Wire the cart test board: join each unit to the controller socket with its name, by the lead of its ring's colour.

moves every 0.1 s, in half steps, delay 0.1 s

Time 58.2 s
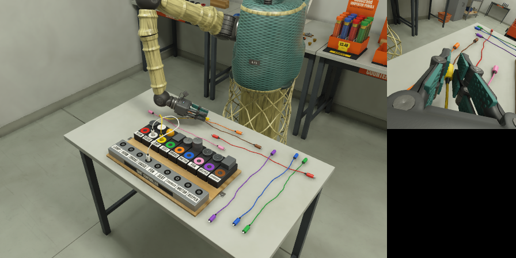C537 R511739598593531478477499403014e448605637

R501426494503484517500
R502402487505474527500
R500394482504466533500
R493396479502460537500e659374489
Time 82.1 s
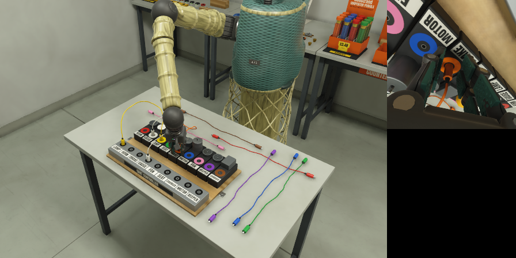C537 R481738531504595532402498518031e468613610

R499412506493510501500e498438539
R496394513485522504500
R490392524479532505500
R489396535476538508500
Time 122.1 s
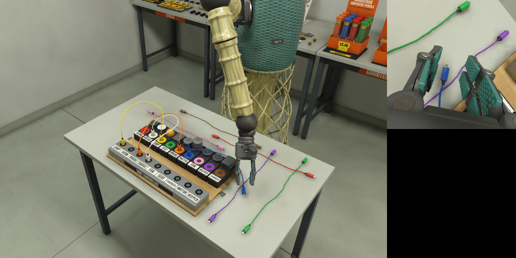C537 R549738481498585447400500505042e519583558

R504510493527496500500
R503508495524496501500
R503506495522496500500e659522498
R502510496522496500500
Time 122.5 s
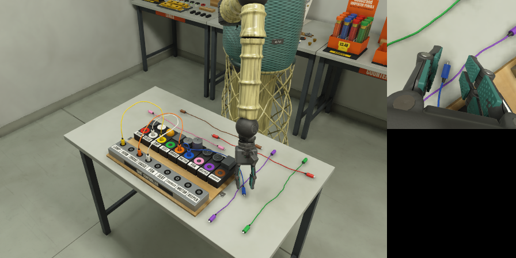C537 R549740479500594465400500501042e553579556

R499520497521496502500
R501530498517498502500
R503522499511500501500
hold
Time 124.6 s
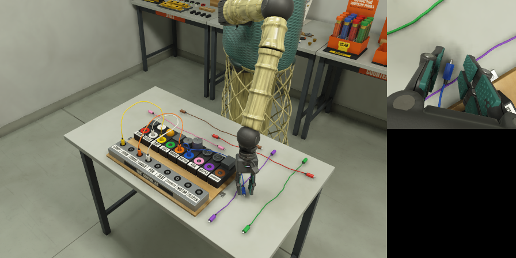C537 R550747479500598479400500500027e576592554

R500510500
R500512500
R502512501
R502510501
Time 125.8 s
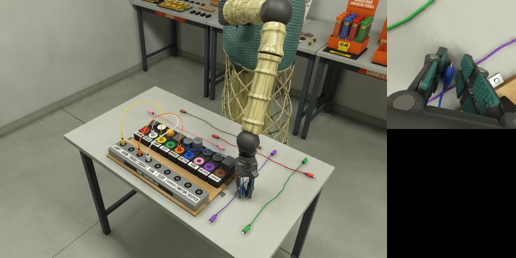C537 R550752479500598479400500500027e575596553

hold
hold
R500498500498500499473
hold
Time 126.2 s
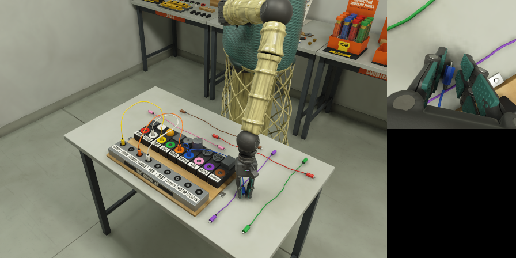C537 R550752479500598479400500500027e575596553

hold
hold
R503496499
R502474501
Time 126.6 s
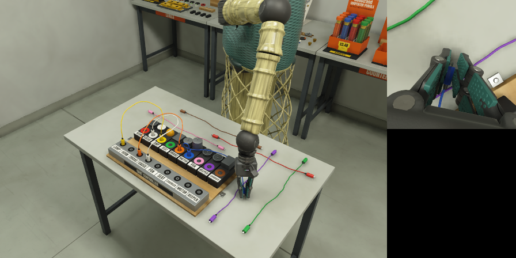C537 R550752479500598479400500500015e574595553

R502456501
R499466502
R499488502
hold
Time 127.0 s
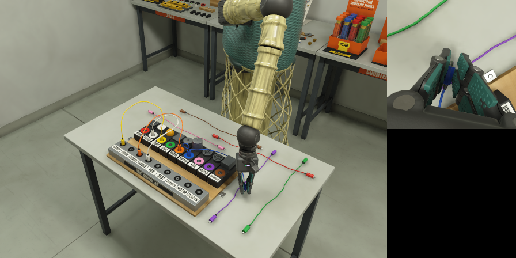C537 R550745479500598478400500500015e575590555

hold
hold
R502464501
R503432504
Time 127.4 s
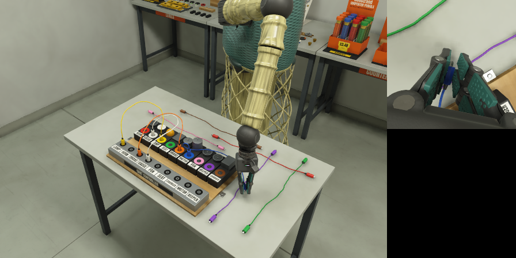C537 R550745479500598479400500500015e575590555

R507416521500494500500
R516426548502488501500
R525452575502480501500
R534482595502472501500
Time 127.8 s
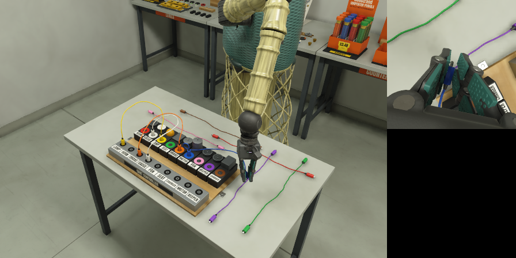C537 R551730484501598478400500496015e577576561

R536500603501468498500
R535508604503466499500
R534524599503464499500
R534544590503464499500
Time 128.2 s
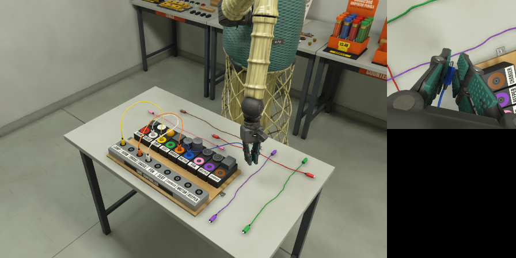C537 R559728505505598479404500473015e564563566

R525564566501470498500
R516578544501478498500
R509574522500486500500
R505556509500492500500
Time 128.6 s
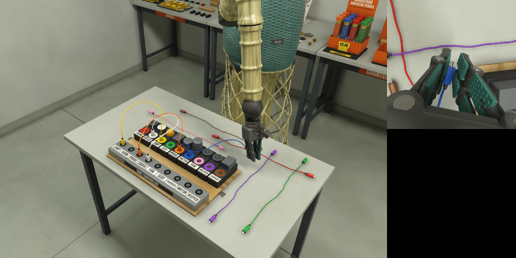C537 R564741520510598482412500452015e546569561

R503530504
hold
R500500500
hold
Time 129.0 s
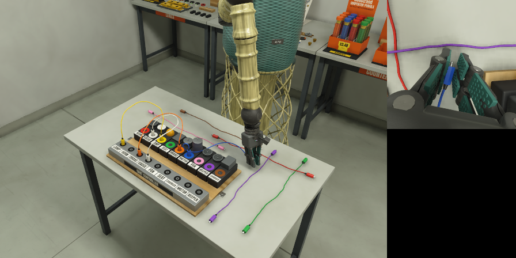C537 R565749521511598482414500449015e541577557

hold
R500504500
R499508502
R499510502
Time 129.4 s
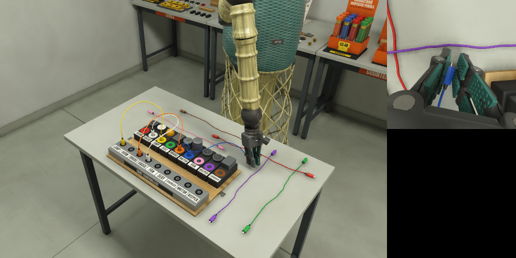C537 R565750521511598482414500449015e541577557

R500510500
R500512500
R500512500
R500500500
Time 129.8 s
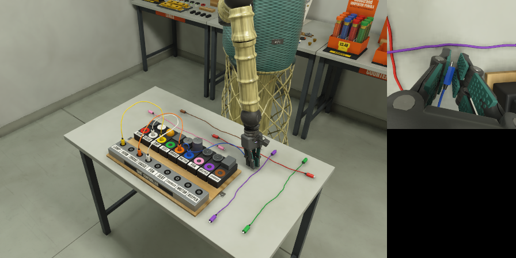C537 R564752521511598482414500449015e540579556

hold
hold
hold
hold
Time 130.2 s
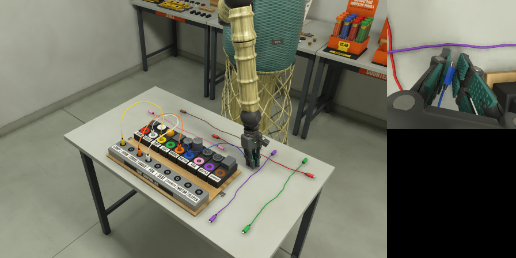C537 R564752521511598482414500449015e540579556

hold
R502498501
R502498501500500500515
hold
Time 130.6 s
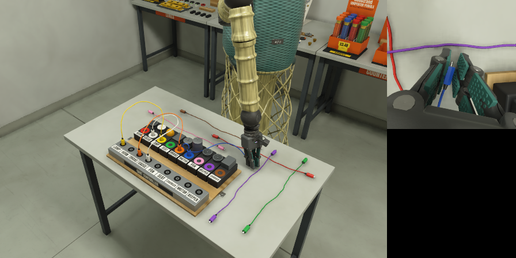C537 R564752521511598482414500449015e540579556

R500498500
hold
R500492500
R500460500
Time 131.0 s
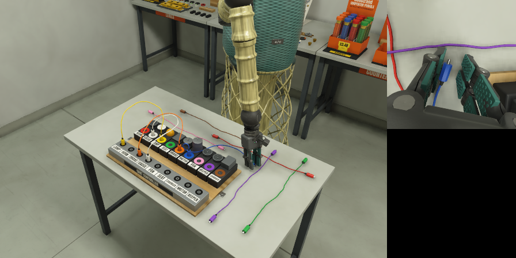C537 R564751521511598482414500449030e541579556

R500428500
R502442501
hold
R500502500
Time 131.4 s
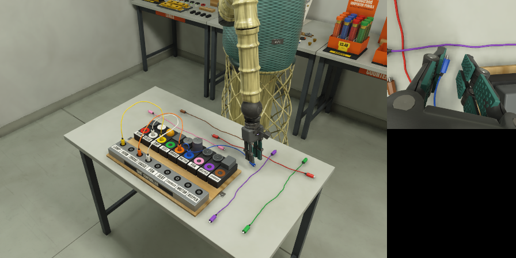C537 R565741521511598482414500449030e544569561

hold
R497498501
R500488504491500496500
R499478506485498490500e367504512
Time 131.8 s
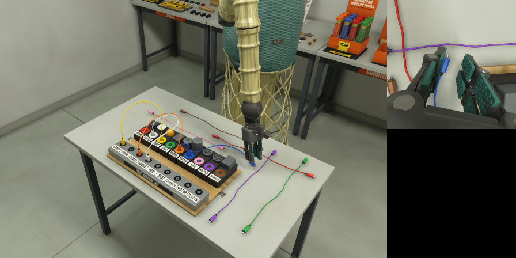C537 R564741521511598482414500449030e545569561

R493476505479498488500e346514518
R495482506478498487500e343532521
R500488509476500486500e344548521
R501490512476500486500e359556524
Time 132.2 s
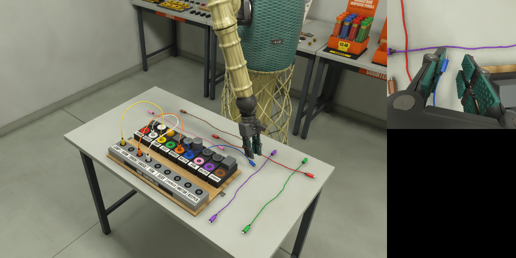C537 R564737523519593469414500448030e515572564

R499490511477498484500e372558528
R496498512471498481500e369578531
R494506513466498479500e367600535
R494510513462498477512e380610535
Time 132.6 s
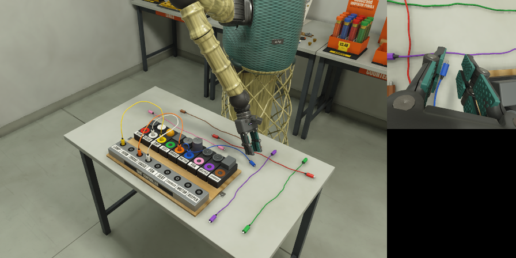C537 R564735525529583452415500448030e487585570

R494514513461498474500e396614535
R496518513458496473500e409622535
R495520515458496473500e417634542
R493522514458498473500e424634545
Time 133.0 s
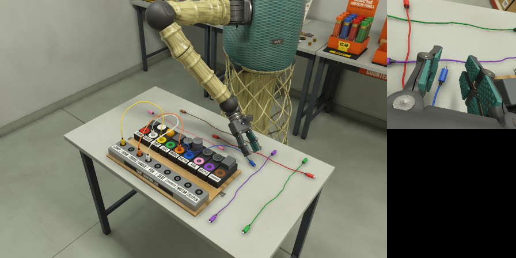C537 R562738527543560432416500446042e465608576

R492528512465498476500
R495536511477498484500
R501532507487498491500
R503516504495498497500
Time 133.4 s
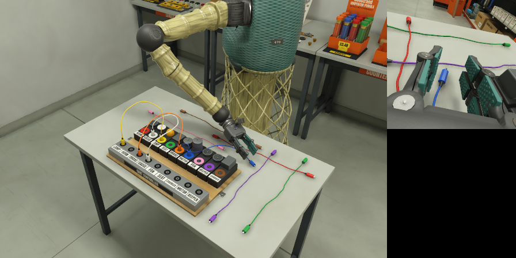C537 R560743530551534421416500446042e454632583

hold
hold
hold
R503502499500504500500
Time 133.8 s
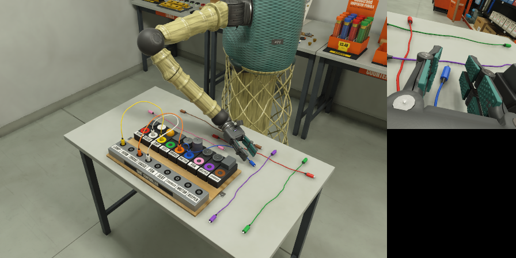C537 R561745530552531421417500445042e454635583

R507504499500510500500
R511504501500514500500
R510506503500512500485
R506508501
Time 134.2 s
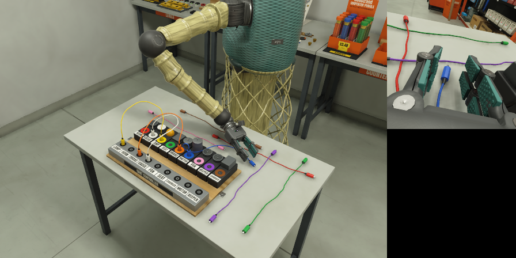C537 R562746530547531418413500450042e456637581

R503510499
R503512499
R503512499
R502510496
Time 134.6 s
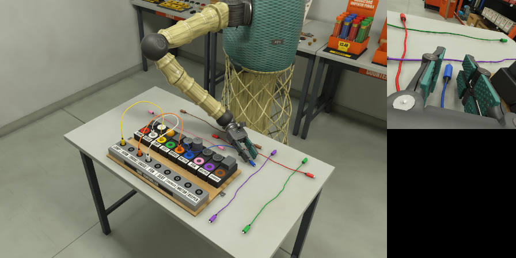C537 R562748530545531416412500452026e458639579

R503508495
R504508493
R505508494
R505508494
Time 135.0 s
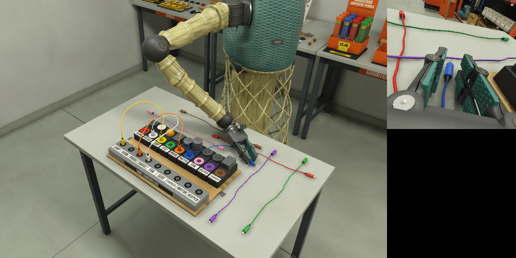C537 R563751529545531416412500452027e460641578

R503508495
R500500500
hold
hold
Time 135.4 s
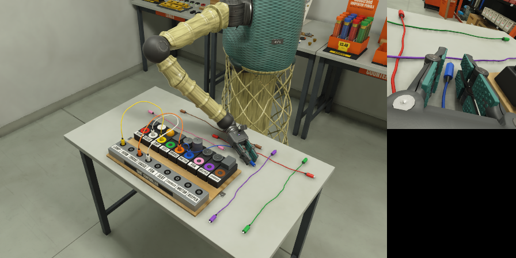C537 R563751528545531416412500452027e460641578

hold
hold
hold
hold
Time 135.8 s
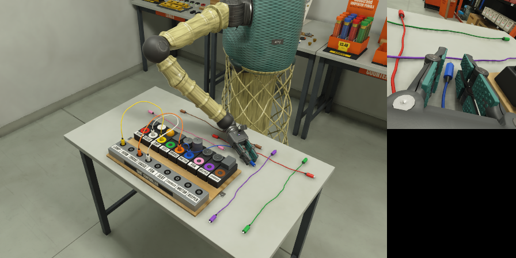C537 R563751528545531416412500452027e460641578

R499498502500500500473
hold
hold
hold
R503492499
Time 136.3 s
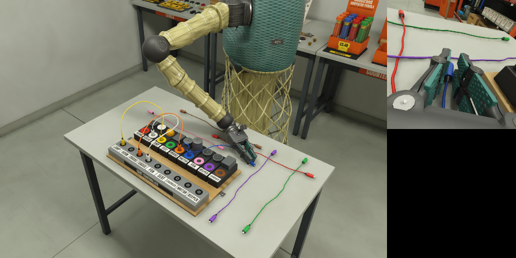C537 R563751528545531416412500452015e460641578

R503456499
R502422501
R501440503
R500478500
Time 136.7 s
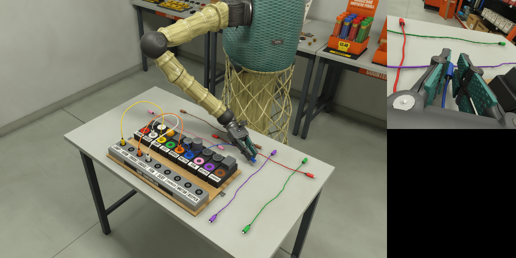C537 R563742528545531416412500452014e457635580

R501500498
hold
hold
R499462502504500504500
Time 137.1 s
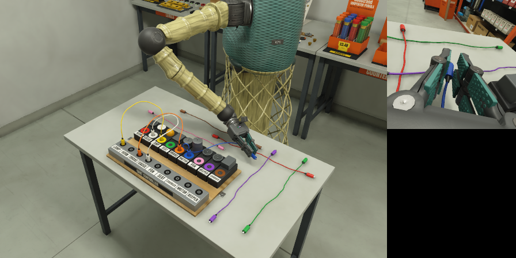C537 R563740528545531416412500452014e456633581

R496426500510502507500
R484400497518504509500e445424566
R469394496523504511500e420442603
R453408497525502512500e424454610
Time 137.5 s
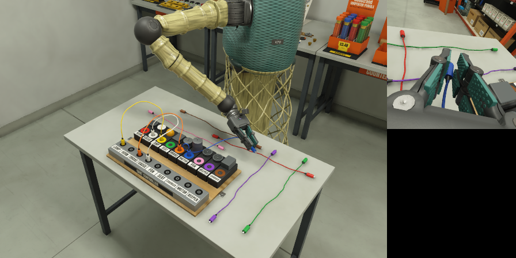C537 R561726528542539418411500454014e450622589

R444430497525502512500e438460599
R441448493525502512500e458462582
R439462492527502513500e473456565
R436474493526504515500e487452545
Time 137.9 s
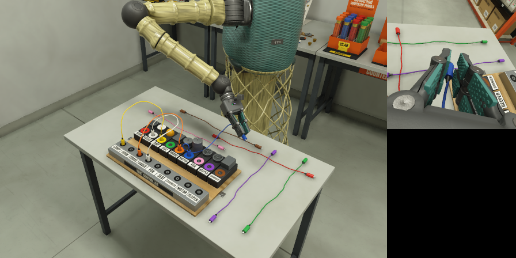C537 R550710527537557427411500455014e435613610

R432480493526504515500e497444534
R427488489530504515500e507434521
R425492485532504516500e528406503
R427494482531504518500e549384482
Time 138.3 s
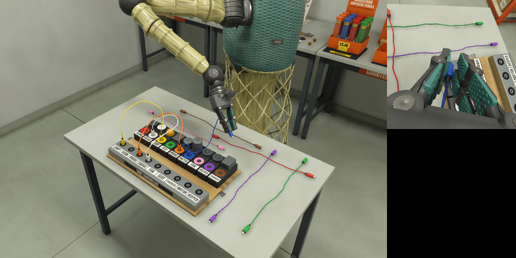C537 R535705525530574439410501456014e433602619

R429494472531506518500e556394472
R432494466531506518500e545432471
R430496457532504516500e528476471
R427498440536504518500e528498452
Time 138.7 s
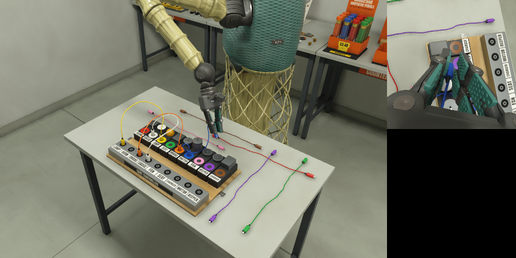C537 R520704520519588457409500459014e442583616

R430502421540506518500e541510426
R446500406542506519500e561510403
R462502396540504518500e583510385
R473502391537504516500
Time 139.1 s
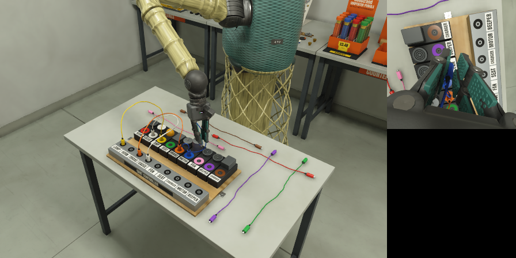C537 R505703504507598484407501462014e450585602

R480508392534504517500
R480520396530502515500
R481536404527502513500
R484562423525504512500
